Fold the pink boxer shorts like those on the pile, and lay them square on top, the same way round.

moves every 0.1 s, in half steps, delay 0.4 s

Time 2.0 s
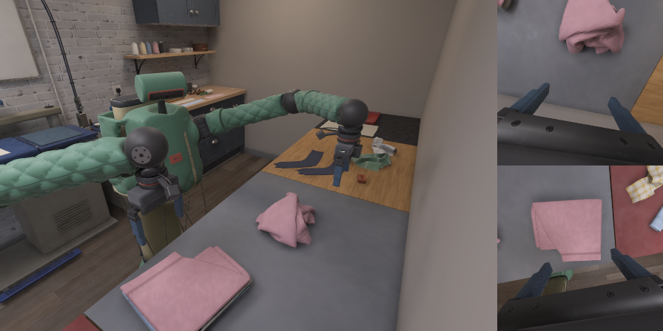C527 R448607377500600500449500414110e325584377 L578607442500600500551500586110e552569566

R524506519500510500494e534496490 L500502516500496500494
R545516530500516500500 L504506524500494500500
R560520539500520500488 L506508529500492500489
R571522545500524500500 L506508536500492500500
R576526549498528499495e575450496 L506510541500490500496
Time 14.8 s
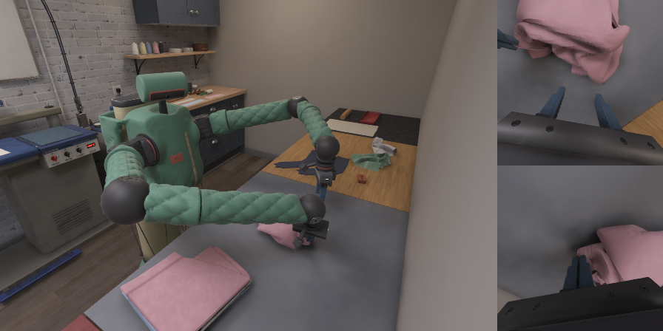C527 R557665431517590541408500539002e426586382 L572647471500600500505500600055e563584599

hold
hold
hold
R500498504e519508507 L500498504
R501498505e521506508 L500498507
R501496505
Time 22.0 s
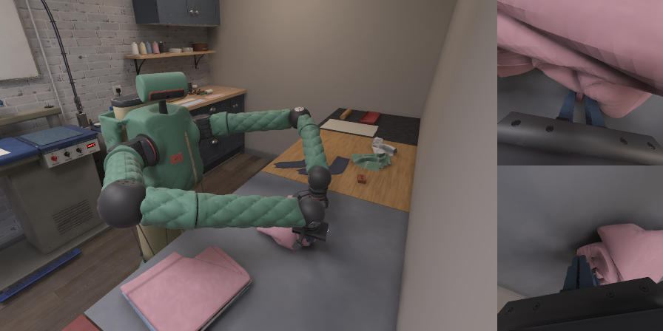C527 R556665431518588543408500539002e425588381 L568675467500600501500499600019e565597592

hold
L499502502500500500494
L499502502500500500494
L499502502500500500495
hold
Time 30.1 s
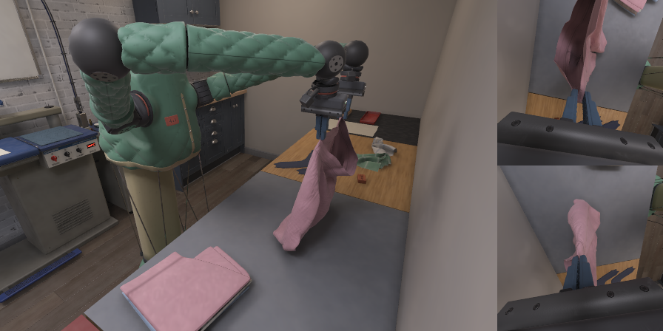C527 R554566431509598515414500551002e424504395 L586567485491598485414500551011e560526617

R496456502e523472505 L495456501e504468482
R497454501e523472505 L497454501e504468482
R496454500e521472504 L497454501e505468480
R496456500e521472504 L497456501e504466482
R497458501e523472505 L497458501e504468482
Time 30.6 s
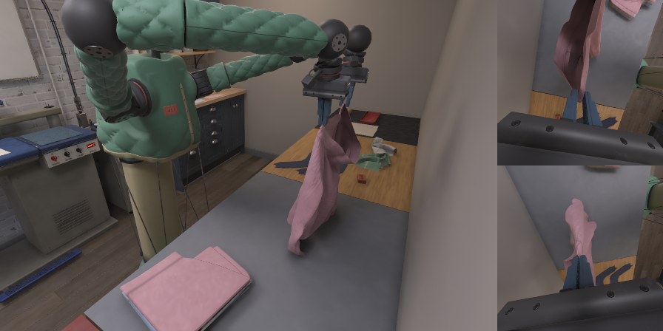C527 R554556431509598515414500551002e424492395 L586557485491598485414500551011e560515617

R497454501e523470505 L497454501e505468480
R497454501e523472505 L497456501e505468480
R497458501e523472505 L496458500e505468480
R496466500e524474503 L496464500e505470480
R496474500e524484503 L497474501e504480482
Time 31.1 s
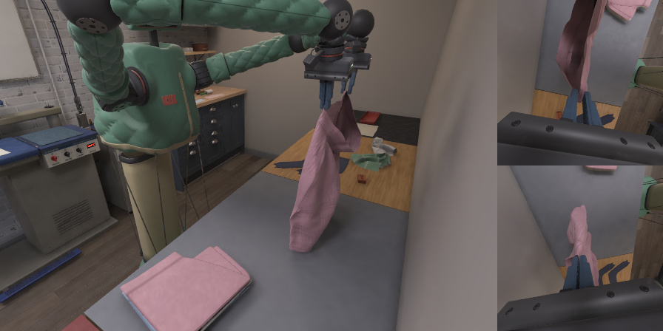C527 R554544431509598515414500551002e424481395 L586544485491598485414500551011e560503617

R497482501e523496505 L497482501e504492482
R497490501e523506505 L497490501
Re523512505
hold
hold
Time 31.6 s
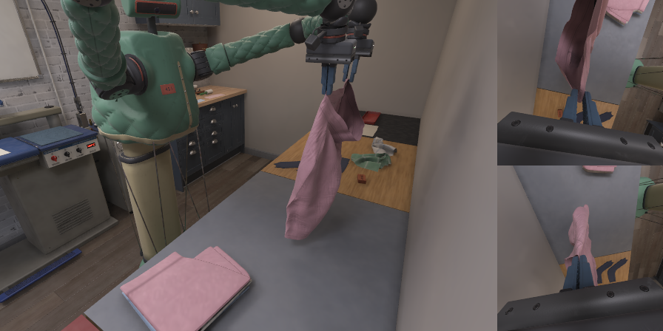C527 R554534431509598515414500551002e424471395 L586535485491598484414500551011e560493617

hold
hold
hold
hold
hold
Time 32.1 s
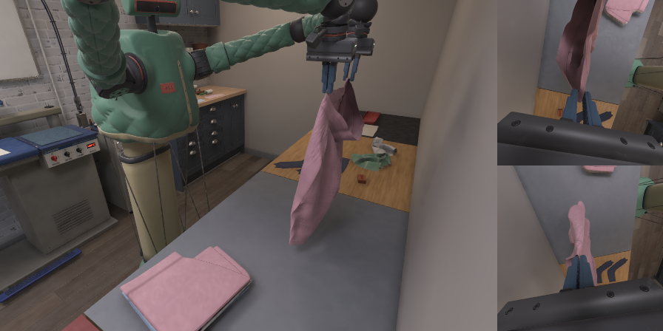C527 R554534431509598515414500551002e424470395 L586535485491598485414500551011e560492617

hold
hold
hold
hold
hold
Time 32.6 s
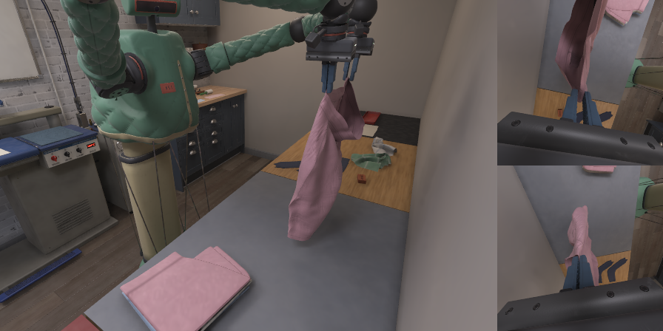C527 R554534431509598515414500551002e424470395 L586535485491598485414500551011e560492617

hold
hold
hold
hold
hold
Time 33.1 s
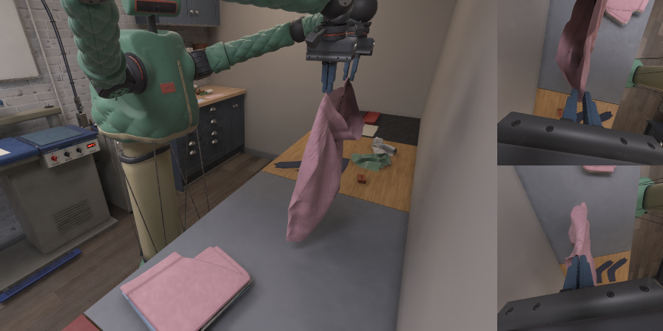C527 R554534431509598515414500551002e424470395 L586535485491598485414500551011e560492617

hold
hold
hold
hold
hold
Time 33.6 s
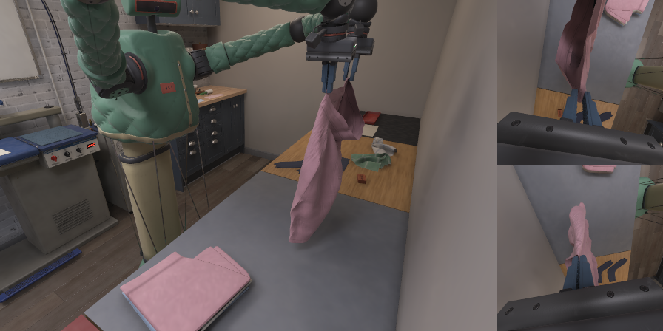C527 R554534431509598515414500551002e424470395 L586535485491598485414500551011e560492617

hold
hold
hold
hold
hold
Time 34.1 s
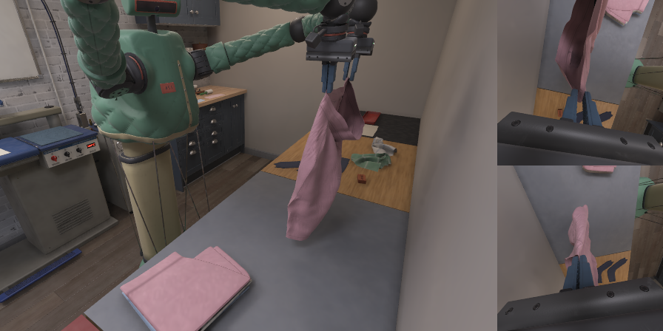C527 R554534431509598515414500551002e424470395 L586535485491598485414500551011e560492617

hold
hold
hold
hold
hold
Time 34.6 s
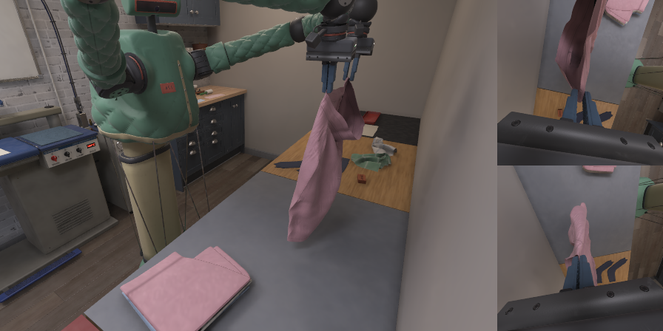C527 R554534431509598515414500551002e424470395 L586535485491598485414500551011e560492617

hold
hold
hold
hold
hold
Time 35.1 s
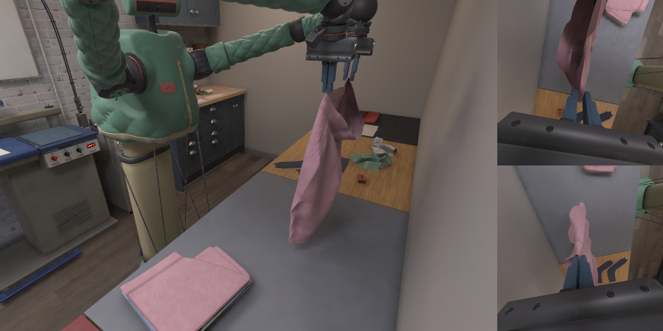C527 R554534431509598515414500551002e424470395 L586535485491598485414500551011e560492617

hold
hold
hold
hold
hold
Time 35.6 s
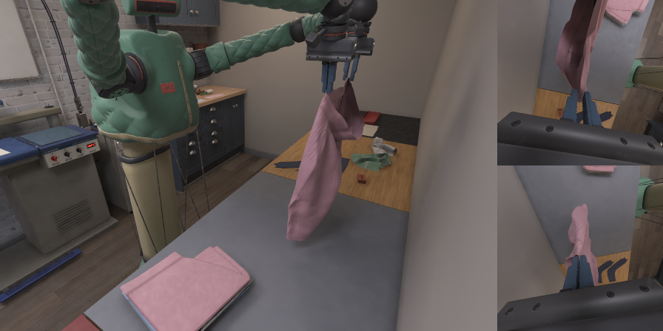C527 R554534431509598515414500551002e424470395 L586535485491598485414500551011e560492617

hold
hold
hold
hold
hold
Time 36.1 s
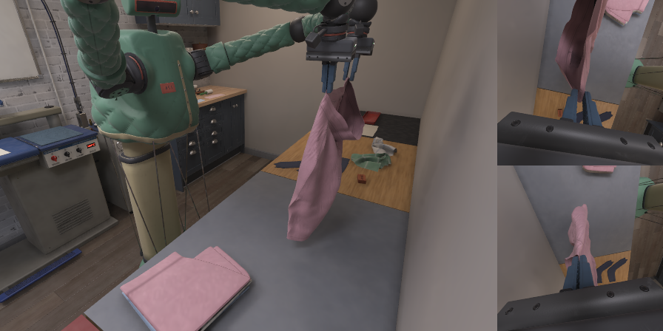C527 R554534431509598515414500551002e424470395 L586535485491598485414500551011e560492617

hold
hold
hold
hold
hold
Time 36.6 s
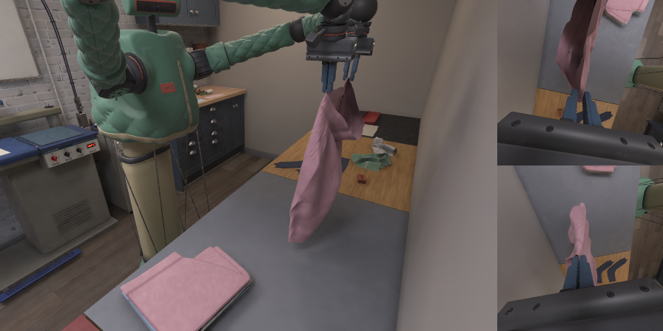C527 R554534431509598515414500551002e424470395 L586535485491598485414500551011e560492617

hold
hold
hold
hold
hold
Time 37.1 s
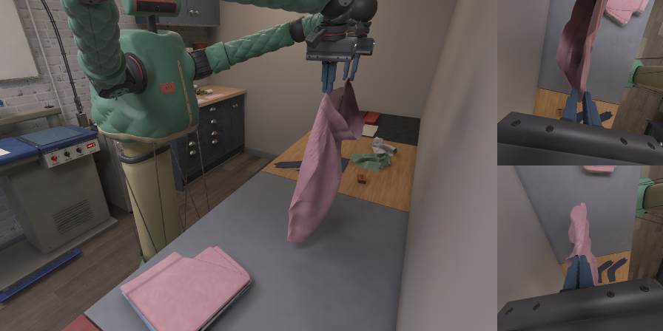C527 R554534431509598515414500551002e424470395 L586535485491598485414500551011e560492617

hold
hold
hold
hold
hold
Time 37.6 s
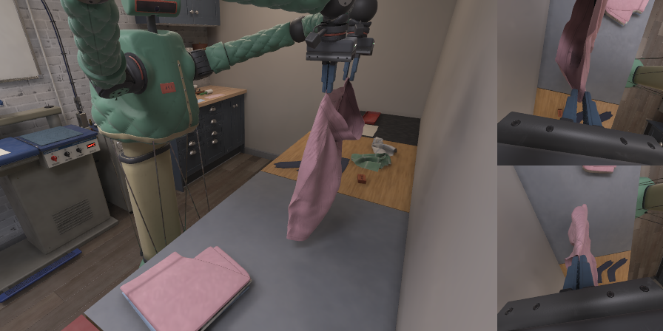C527 R554534431509598515414500551002e424470395 L586535485491598485414500551011e560492617

hold
hold
hold
hold
hold
hold
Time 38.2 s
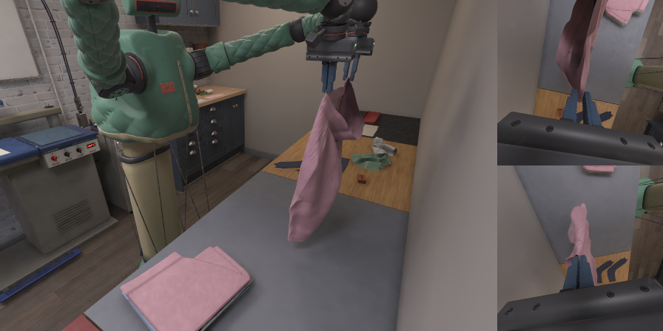C527 R554534431509598515414500551002e424470395 L586535485491598485414500551011e560492617

hold
hold
hold
hold
hold
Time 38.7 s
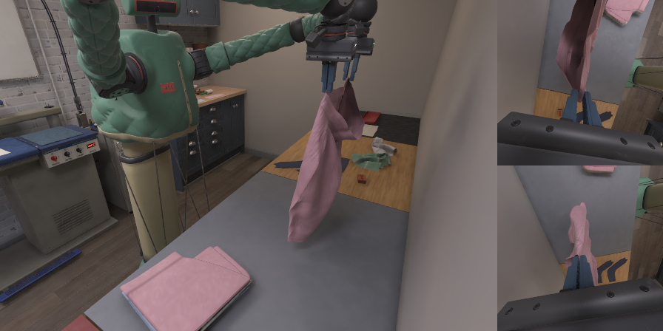C527 R554534431509598515414500551002e424470395 L586535485491598485414500551011e560492617

hold
hold
hold
hold
hold
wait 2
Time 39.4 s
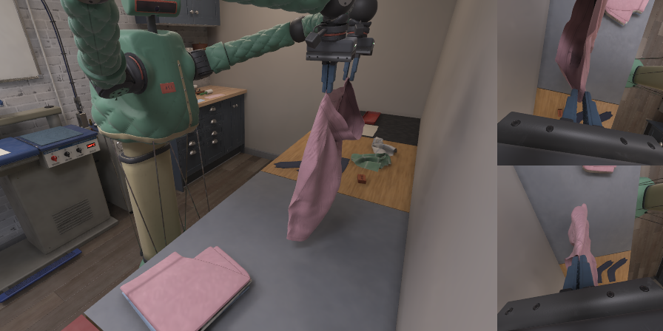C527 R554534431509598515414500551002e424470395 L586535485491598485414500551011e560492617

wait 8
L498496503
R495496497 L500496507
R491496495 L501496510
R491496492 L503496511
R492496493 L503494511
R492496493 L504494509
R492498493 L503496511
R496498502 L496498500
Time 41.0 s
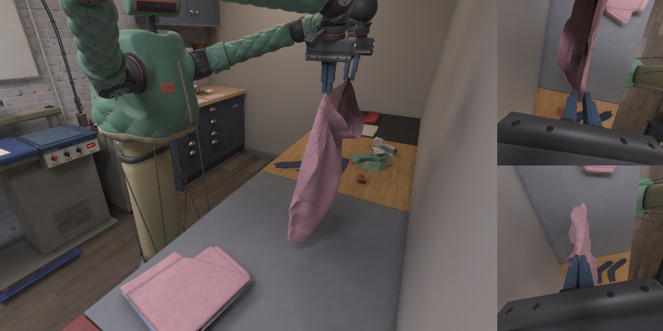C527 R554534430509598515414500551002e423470395 L587535486491598485414500551011e560492618

hold
hold
hold
R497494501
hold
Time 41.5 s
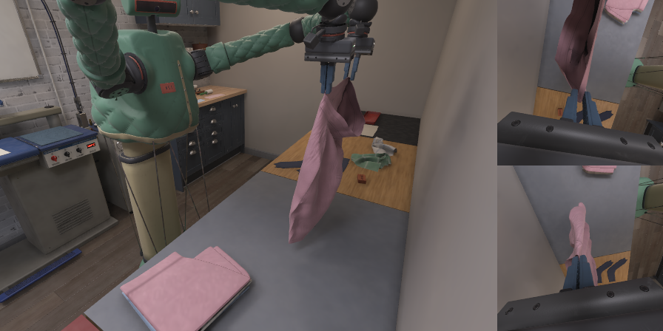C527 R553534430509598515414500551002e422471394 L587535487491598484414500551011e560493619

hold
hold
hold
hold
hold
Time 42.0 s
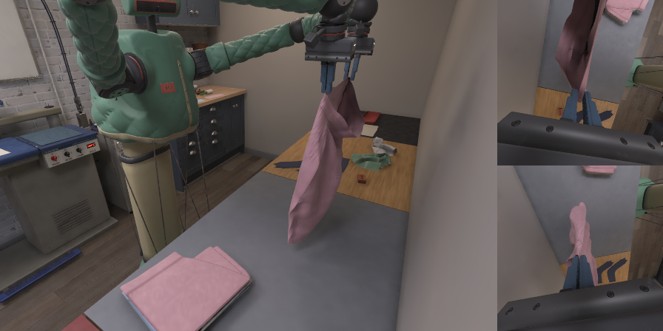C527 R553534429509598515414500551002e423470394 L587535487491598485414500551011e560493619

hold
hold
hold
hold
hold
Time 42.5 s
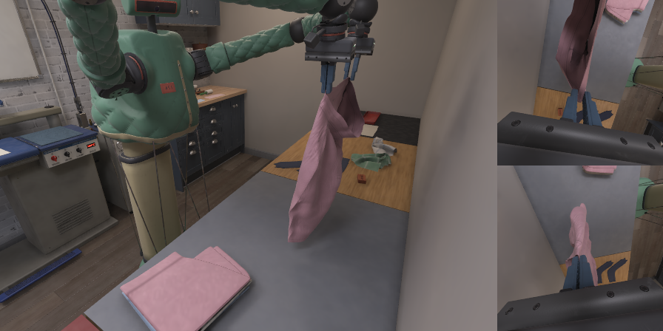C527 R553534429509598515414500551002e423470394 L587535487491598485414500551011e560493619

hold
hold
hold
hold
hold
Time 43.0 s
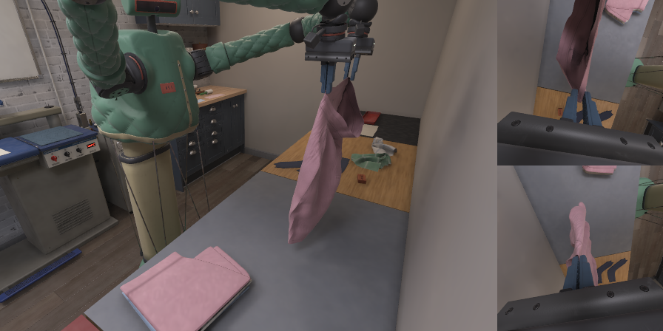C527 R553534429509598515414500551002e423470394 L587535487491598485414500551011e560493619

hold
hold
hold
hold
hold
hold
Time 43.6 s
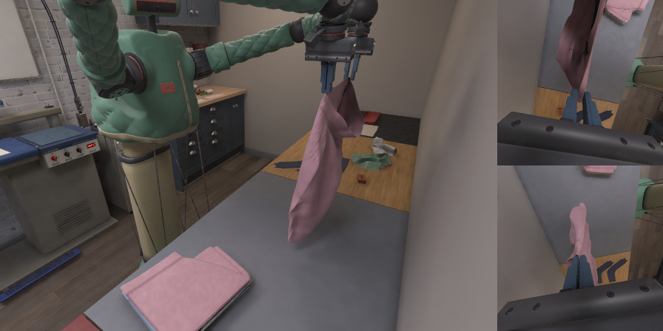C527 R553534429509598515414500551002e423470394 L587535487491598485414500551011e560493619

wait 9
R498496499 L500494500
R511496497498500499500 L513494498499500497500
R529498494498502496500 L529496494498500496500
R552498492495502492500 L550498491497500493500
R567498489494500491500 L568498488496498491500
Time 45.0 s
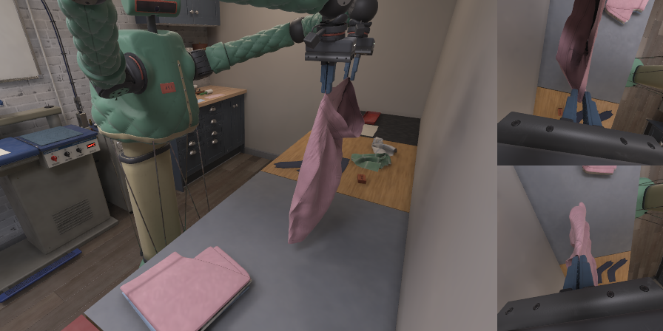C527 R553534429509598515414500551002e423470394 L587535487491598485414500551011e560493619

R575498489494500491500e574518536 L574498486493498489500
R571500492493500489500 L569498491493500489500
R560498497492500486500 L559496496494500487500
R548498501492500486500 L548496499494500487500e504512474
R535500505493500489500 L534498502494500487500e503512483
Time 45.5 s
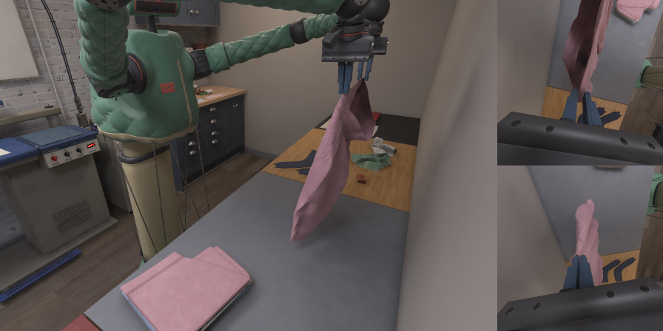C527 R567534427514598512414506551002e431472398 L601535484496598482414506551011e561494615

R525504508493500489500 L525502506494500487500e505514489
R515522509492500486500 L514520511491500488500e506520501
R508540514492502486500 L508538514491500488500e507530511
R502554513492502486500 L502552513492500486500
R495556511494500487500 L495558511493500489500
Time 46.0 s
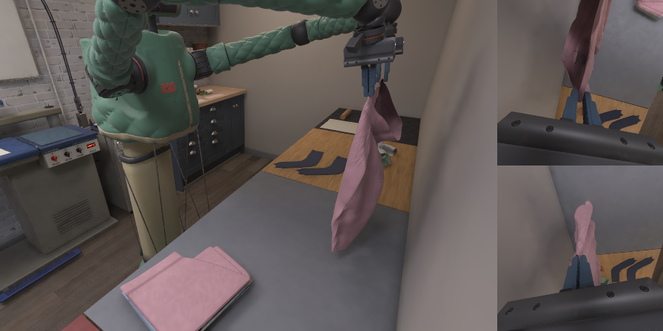C527 R582536427524597505415518550002e441473404 L616536484507597476416519550011e561495614

R483554513496500491500e510522495 L484554514495500492500
R473548514497500493500 L473546517497500493500
R464538520496500495500 L464540520497500493500
R458540523496500495500 L459538524496500495500
R457540525496500495500 L457540525498500496500
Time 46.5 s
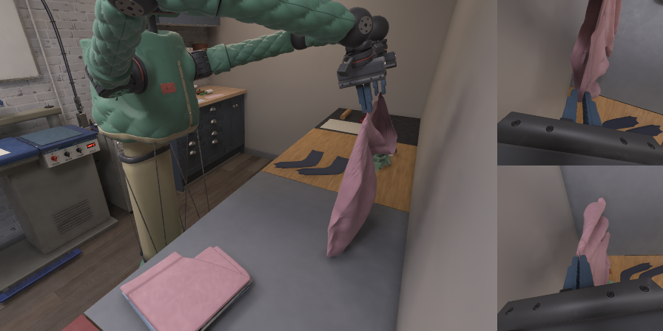C527 R584549431535594499419531549002e441475403 L617549487518593469418531548011e562501623

R458540523498500496500 L458540523498500496500
R461542521499500497500e508514495 L460542520e503518511
R462542519e509514496 L462542519
R460540520e509516496 L460540520
R459538522e509522494 L459540522
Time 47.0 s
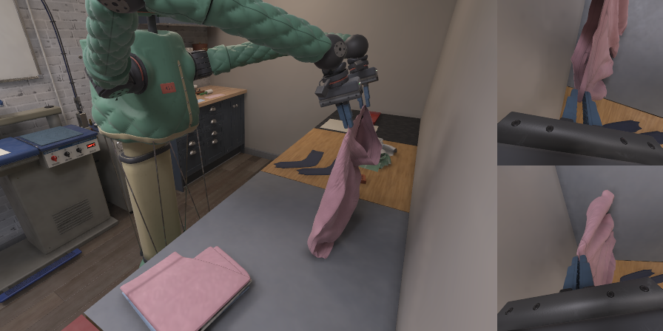C527 R574561437540592495420537548002e436473400 L608561494523591466420537547011e561506634

R458538523e505544480 L459536522
R456538522e504552474 L458536523
R455540520e506540483 L456536522
R459536522e510522495 L457536521
R459538522e513520498 L458540523
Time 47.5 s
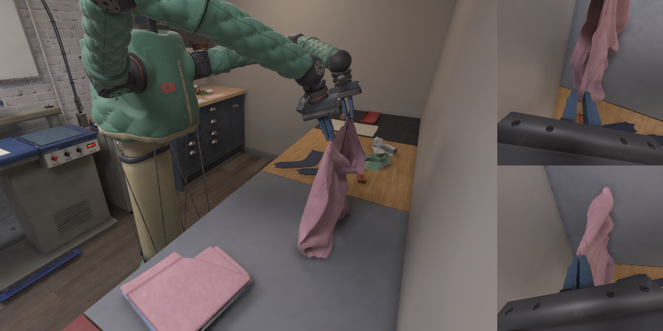C527 R564573443540591495421538548002e434473398 L598574500523591466420538547011e560510642

R458540523e510524495 L459540524
R458540523e507550481 L458538523
R459540522502500501500e506560475 L459538522502500501500
R458540519e508548484 L458538519
R457540521502500501500e510532492 L457540521502500501500
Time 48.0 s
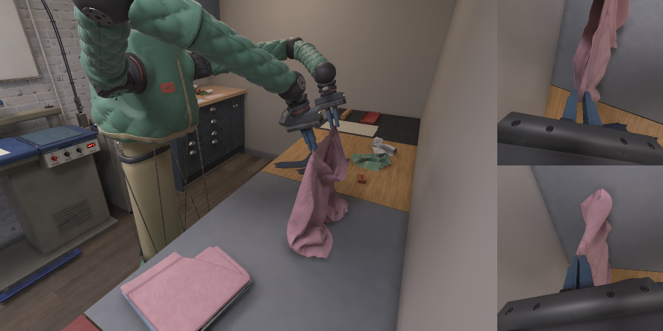C527 R553585449540591495421538548002e431479394 L587585506523591466420538547011e558514649

R458538523e514524499 L459538522501500503500
R459538524501500503500 L458536523501500503500
R459538524 L459538524
R459538522501500503500 L458540523502500501500
R459540522 L459540522502500504500
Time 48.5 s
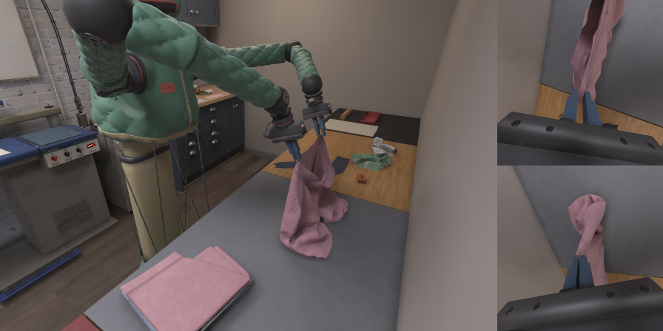C527 R543597455540592496420536548002e430488389 L576597512522592467420537547011e557519654

R459542522502500501500e515528498 L460540520e501516498
R457542521503500502500e511540493 L457540521501500503500
R456540522e501570479 L457538521502500501500
R459538522501500503500e503568483 L459538522502500501500
R460540520e510548495 L459540522502500504500
